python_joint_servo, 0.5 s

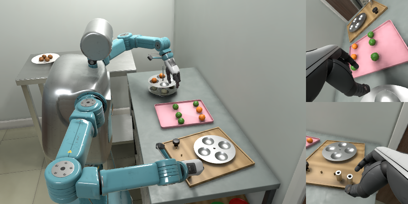R joints 104 106 -95 112 125 -46 2, 430 -407 80, 0 62 -79, 100 0 0, 26, tips 15 18 124, 15 75 126, 6 43 75. L joints 106 57 -82 112 97 -62 -13, 516 176 111, 8 4 -100, -41 91 0, 31, tips 15 -14 125, 15 -78 125, 7 -43 73. Torso joints 195. Base. Camera 211 -1045 793, 13 83 -54, 99 -16 -2
right.servo_j([1.807, 1.854, -1.664, 1.954, 2.178, -0.795, 0.040])
right.gripper.move(0.026)
right.move_thumb(0.015, 0.018, 0.124)
right.move_index(0.015, 0.075, 0.126)
right.move_middle(0.006, 0.043, 0.075)
left.servo_j([1.843, 0.998, -1.432, 1.950, 1.699, -1.074, -0.224])
left.gripper.move(0.031)
left.move_thumb(0.015, -0.014, 0.125)
left.move_index(0.015, -0.078, 0.125)
left.move_middle(0.007, -0.043, 0.073)
torso.move(0.195)
base.move(0.000, 0.000, 0.000)

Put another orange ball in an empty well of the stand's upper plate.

right.servo_j([1.806, 1.851, -1.671, 1.951, 2.181, -0.790, 0.034])
right.move_middle(0.006, 0.043, 0.074)
left.servo_j([1.798, 0.607, -1.484, 1.562, 1.628, -1.009, -0.145])
left.gripper.move(0.032)
left.move_index(0.015, -0.079, 0.125)
left.move_middle(0.006, -0.043, 0.074)
torso.move(0.197)
